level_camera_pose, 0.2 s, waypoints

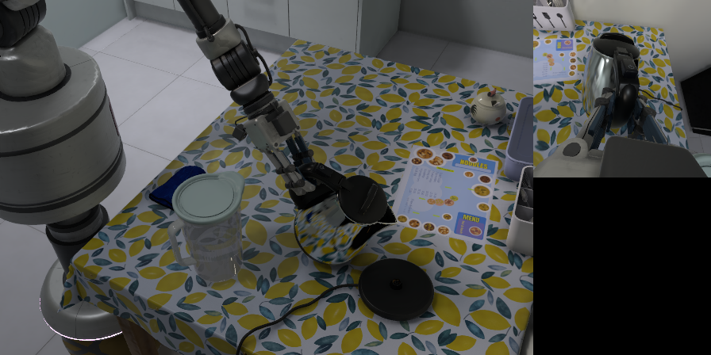R 34 753 802, 47 78 -41, -68 2 -74, 21. Camera 949, -4 68 74, 100 6 0
R508688450547578459432502426021

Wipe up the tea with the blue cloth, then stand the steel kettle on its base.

R506694454542582461431501428000
